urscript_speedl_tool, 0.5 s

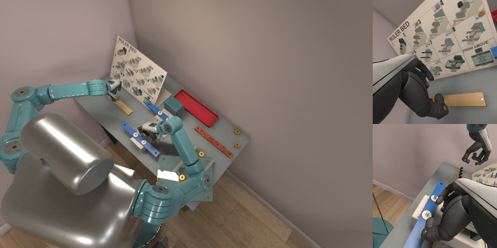R -138 997 395, -25 92 -31, -75 2 66, 21, tips 17 22 107, 17 73 107, 6 44 74. L -308 969 645, 0 100 0, -19 0 -98, 21, tips 17 -22 106, 17 -72 107, 6 -43 74. Base. Camera 1120, 6 90 44, 100 -7 0

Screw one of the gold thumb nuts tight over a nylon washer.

speedl(in_tool([-0.012, -0.027, -0.037, 0.00, 0.00, 0.00]), a=5) # right
rq_move(200) # right
set_thumb([0.000, 0.000, 0.000]) # right
set_index([0.000, 0.000, 0.004]) # right
set_middle([0.000, 0.000, 0.000]) # right
speedl(in_tool([0.000, 0.000, 0.000, 0.00, 0.00, 0.00]), a=5) # left
rq_move(199) # left
set_thumb([0.000, 0.000, 0.000]) # left
set_index([0.000, 0.000, 0.000]) # left
set_middle([0.000, 0.000, 0.000]) # left
set_base([0.000, 0.000, 0.000])
